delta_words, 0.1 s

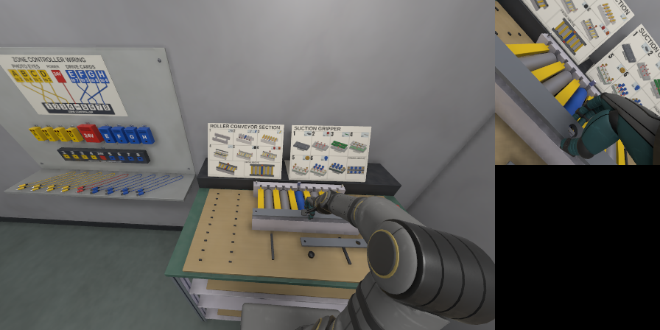R 260 585 438, 1 100 -2, 6 2 100, 30, tips 13 18 104, 18 60 105, 3 61 105. Base. Camera 714, 0 60 80, 100 0 0

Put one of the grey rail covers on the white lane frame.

R right 1 down 6 close 15t502524493i500484496m500492498
